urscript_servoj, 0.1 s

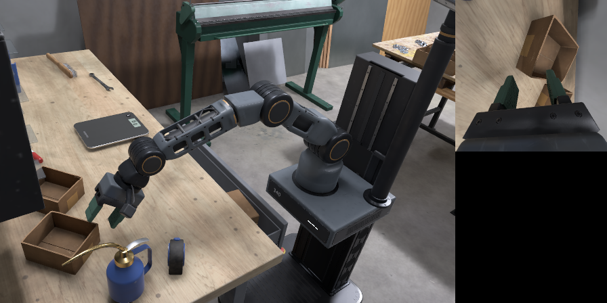R joints 5 49 61 1 33 -86, 760 -66 78, 60 -5 -80, 78 -15 60, 52. Torso joints 467. Camera 945 608 763, -51 -64 -57, -82 57 10
servoj([0.0949, 0.8597, 1.0586, 0.0099, 0.5721, -1.5008])
rq_move(114)
set_torso([0.467])

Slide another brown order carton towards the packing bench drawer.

servoj([0.0965, 0.9121, 1.0166, 0.0147, 0.5242, -1.5697])
